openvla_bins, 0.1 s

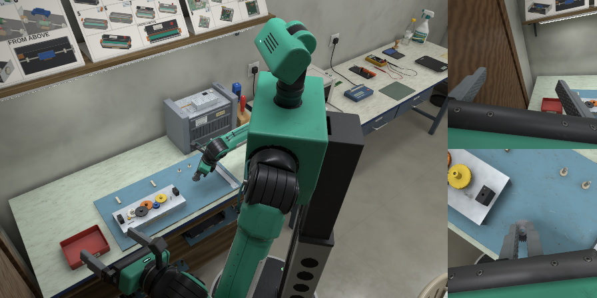R -126 121 1611, -48 59 65, 20 -65 74, 13. L -242 204 752, -81 -35 48, 56 -19 80, 110. Base. Camera 1278, 2 -75 -66

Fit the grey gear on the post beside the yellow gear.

113 135 118 128 120 123 0 128 128 128 128 128 128 255 128 128 128
